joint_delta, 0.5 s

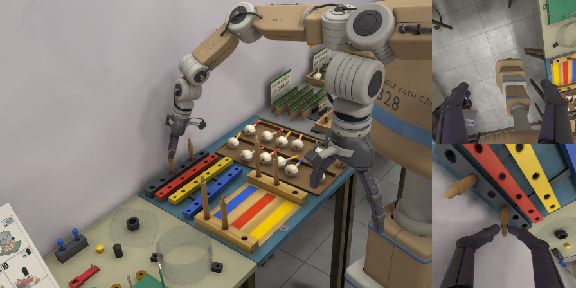R joints 82 76 -125 66 -31 4 30, 350 -687 108, 29 -18 -94, 51 86 0, 13, tips 0 -15 146, 0 15 146. L joints 133 0 -116 80 -72 47 -102, 399 92 430, 0 0 -100, 0 -100 0, 126, tips 0 75 146, 0 -74 147. Torso joints 632. Base. Camera 917 537 994, -43 -72 -54, -82 56 -8

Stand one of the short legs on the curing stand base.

R499499500499501501500487t500508498i500490497 B500500500
